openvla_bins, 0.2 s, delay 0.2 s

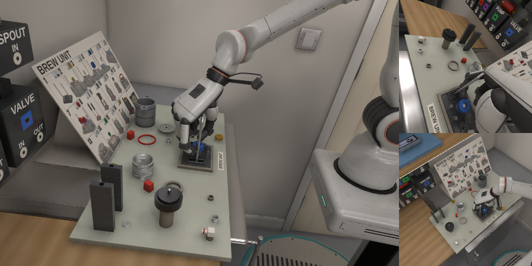R -7 39 801, 1 81 58, -85 31 -42, 8, tips 6 45 155, 42 84 156, 9 63 97, -14 59 86, -31 58 78. Base. Camera 1342, 12 -85 -51

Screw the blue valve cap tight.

128 128 128 128 128 128 0 130 127 128 127 128 128 128 128 129 128 128 128 128 128 128 128 128 128
